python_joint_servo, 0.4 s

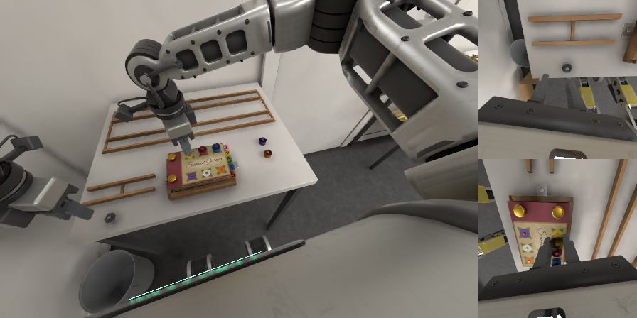R joints 101 6 -107 89 -78 75 157, 414 36 869, 0 0 -100, 98 21 0, 23. L joints 89 78 -94 135 86 -86 40, 304 280 864, 0 0 -100, -29 -96 0, 34. Torso joints 343. Base. Head -17 55. Camera 109 -21 1205, 55 -17 -82, -29 -96 0
right.servo_j([1.765, 0.107, -1.863, 1.547, -1.363, 1.310, 2.741])
right.gripper.move(0.023)
left.servo_j([1.545, 1.362, -1.645, 2.355, 1.497, -1.507, 0.704])
left.gripper.move(0.034)
torso.move(0.343)
base.move(0.000, 0.000, 0.000)
head.move(-0.297, 0.959)

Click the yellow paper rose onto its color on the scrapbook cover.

right.servo_j([1.726, 0.097, -1.894, 1.539, -1.401, 1.273, 2.748])
right.gripper.move(0.000)
